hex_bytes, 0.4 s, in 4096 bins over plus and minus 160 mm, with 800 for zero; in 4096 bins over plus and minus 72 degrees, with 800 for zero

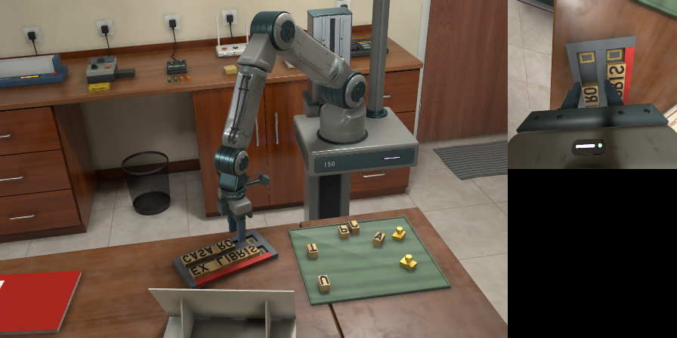R -90 866 1200, 0 100 0, 47 0 -88, 44. Base. Camera 928, -3 49 87, 100 5 0

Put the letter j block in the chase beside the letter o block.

D549917B880280C8BA9A1800800800
